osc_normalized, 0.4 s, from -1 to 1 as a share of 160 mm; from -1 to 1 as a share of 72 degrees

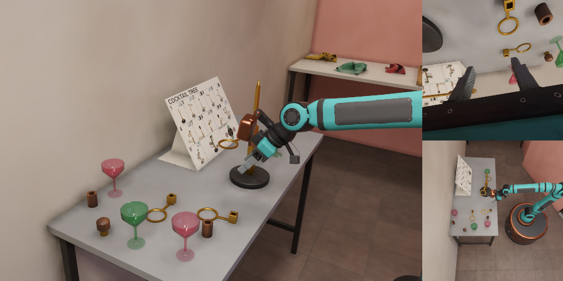R 564 172 178, 53 31 -79, -50 86 0, 62. Camera -118 902 707, 69 -59 -42, -64 -77 4

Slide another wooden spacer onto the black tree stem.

[-0.153, 0.476, -0.249, -0.044, 0.065, 0.079, -0.13]
